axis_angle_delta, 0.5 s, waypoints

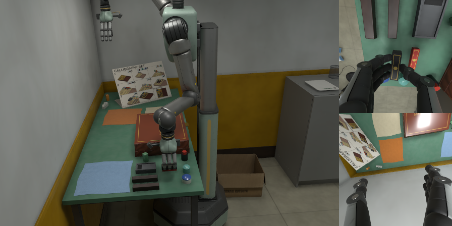R 474 -102 561, 0 0 -100, 0 100 0, 126, tips 0 -75 145, 23 74 147, 0 74 147, -23 74 147. L 120 551 76, 0 0 -100, 7 -100 0, 15, tips 0 16 144, 23 -15 147, 0 -16 146, -23 -16 146. Base. Camera 79 1654 858, 2 -91 -42, -100 -1 -4

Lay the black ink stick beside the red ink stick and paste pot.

right position: 0.0 0.0 0.0
left position: -0.1 0.0 -5.0; rotation: 0.43 0.68 0.60 0.4; gripper: 0.0; thumb: 0.0 -1.8 -0.8; index: 0.0 1.1 -0.4; middle: 0.0 0.9 -0.4; ring: 0.0 1.1 -0.4
base: 0.0 0.0 0.0
